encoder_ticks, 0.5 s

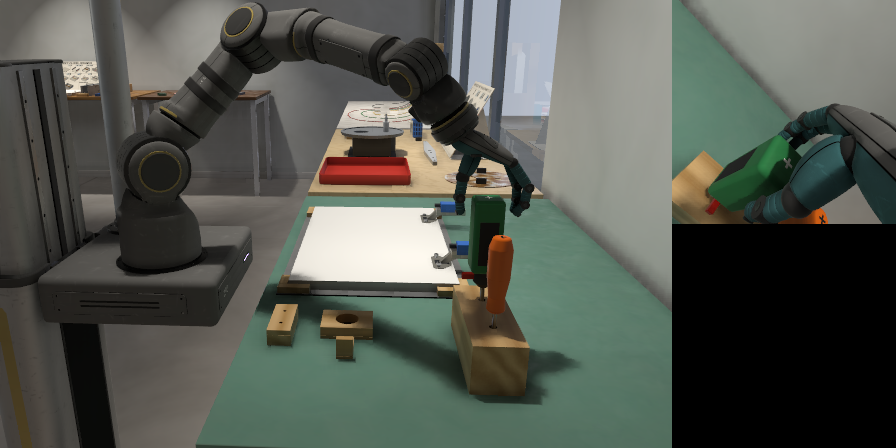R joints -32 39 -69 89 -112 -52 125, 577 -110 212, 1 0 -100, 100 0 1, 64, tips 12 1 105, 20 77 105, 5 78 105. Torso joints 572. Base. Camera 416 -900 435, -6 95 -30, 100 6 -1
1684,2489,1262,3066,769,1458,3472,64,12,1,105,20,77,105,5,78,105,572,0,0,2048

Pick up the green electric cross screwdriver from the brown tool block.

1689,2495,1268,3069,774,1462,3466,58,12,5,105,20,72,105,5,73,105,572,0,0,2048
